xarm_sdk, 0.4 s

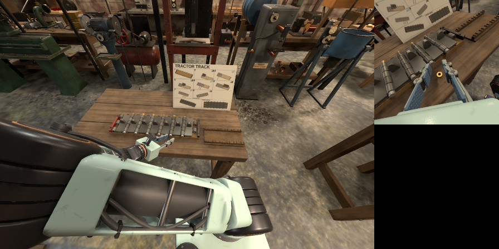R 383 206 59, 65 -53 -55, -63 -78 1, 34. Base. Camera -4 129 641, 64 -5 -77, -8 -100 0
arm.set_servo_cartesian([382.8, 206.3, 58.9, 179.4, -56.8, -38.3])
arm.set_gripper_position(207)
base.move(0.0, 0.0, 0.0)

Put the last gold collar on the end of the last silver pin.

arm.set_servo_cartesian([380.0, 208.6, 30.4, 179.5, -62.9, -38.2])
base.move(0.0, 0.2, 0.0)
